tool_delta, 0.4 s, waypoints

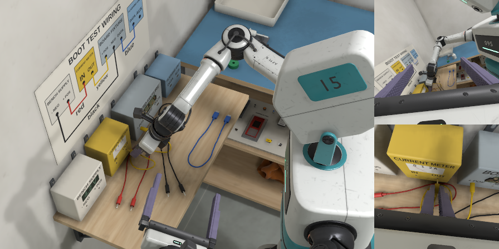R -183 1383 1093, -48 85 22, 43 0 90, 11. L -16 1025 697, 17 7 98, 93 32 -19, 128. Camera 1427, -1 75 66, 100 1 0

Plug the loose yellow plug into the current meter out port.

R508499505500501500489 L500500500
